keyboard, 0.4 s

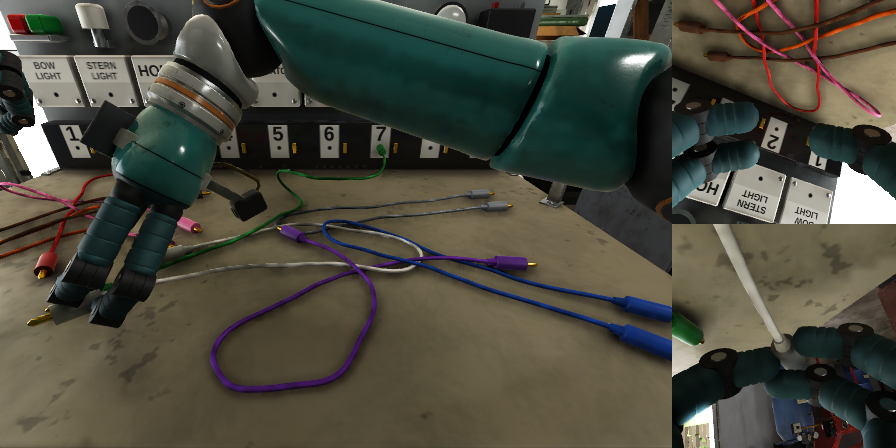R -179 153 163, -47 74 -48, 57 -16 -81, 0, tips 0 -11 129, 12 13 131, -12 -3 128. L -336 63 310, 0 74 67, -93 25 -27, 26, tips 0 22 130, 12 -21 131, -12 -21 131. Base. Head 0 29. Camera 193, 0 48 88, 100 0 0

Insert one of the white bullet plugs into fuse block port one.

R> r11 thumb 0 -1 0 index 0 1 0 middle 0 1 0
